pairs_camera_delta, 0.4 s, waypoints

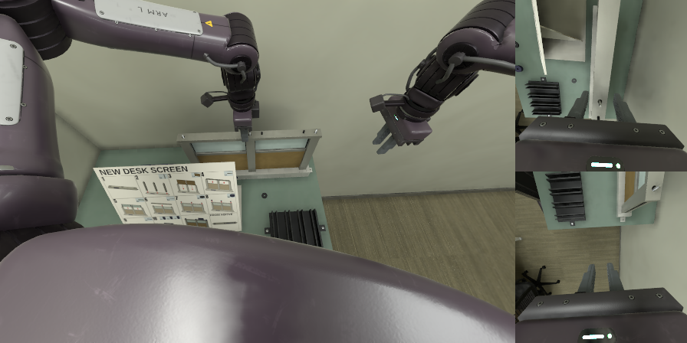R 332 -71 530, 0 48 88, -8 -88 48, 22. L -41 -128 621, 0 41 91, -5 -91 41, 46. Base. Camera 772, 0 -48 -88

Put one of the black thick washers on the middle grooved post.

R: position x=-102 y=+90 z=+58 rotation rx=-0.2 ry=-4.8 rz=-9.3 grip=+19 | L: position x=-112 y=-41 z=-47 rotation rx=-3.4 ry=+0.2 rz=+0.0 | base forward=+0 left=+0 turn_left=+0.0
